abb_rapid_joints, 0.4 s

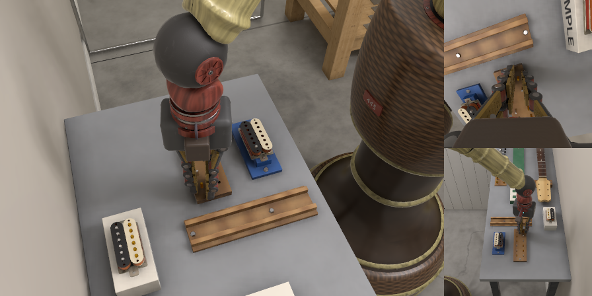R joints -9 27 28 86 0 39 -60, 630 97 35, -1 -1 -100, 94 -35 0, 13. Torso joints 247. Camera 751 464 644, -24 -55 -80, -92 40 0
MoveAbsJ [-9.3,27.3,27.7,85.7,-0.5,39.3,-59.9], vmax, fine, tool0;
g_MoveTo 13.0;
Set_torso [246.5];

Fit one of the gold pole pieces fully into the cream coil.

MoveAbsJ [-9.1,27.1,27.9,86.0,0.1,38.9,-60.5], vmax, fine, tool0;
g_MoveTo 0.0;
